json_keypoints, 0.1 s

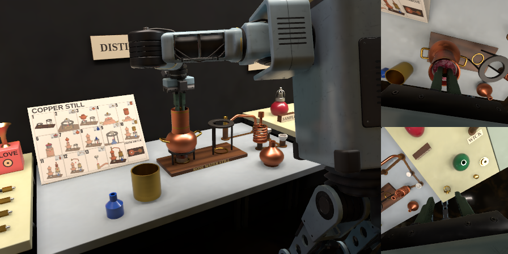R 483 -203 1127, 0 0 -100, 0 -100 0, 50. L 352 482 978, 0 0 -100, 33 -94 0, 11. Base. Camera -722 577 1257, 94 -12 -31, -14 -99 -4
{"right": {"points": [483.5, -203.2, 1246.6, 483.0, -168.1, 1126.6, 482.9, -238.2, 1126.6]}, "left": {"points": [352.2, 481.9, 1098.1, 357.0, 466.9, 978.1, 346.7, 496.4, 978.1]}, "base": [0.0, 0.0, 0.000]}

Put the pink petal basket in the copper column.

{"left": {"points": [352.1, 481.8, 1090.1, 355.2, 472.2, 970.1, 348.6, 491.1, 970.1]}, "base": [-0.1, 0.1, 0.000]}
